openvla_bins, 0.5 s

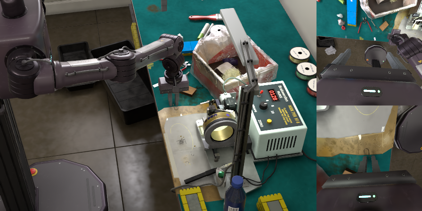R 60 -13 2086, 2 72 70, -99 13 -10, 13. L 11 -396 1963, 2 72 70, 16 68 -71, 110. Camera 1454, -2 -72 -70

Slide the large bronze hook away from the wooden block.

129 127 129 128 128 128 17 128 128 128 128 128 128 255
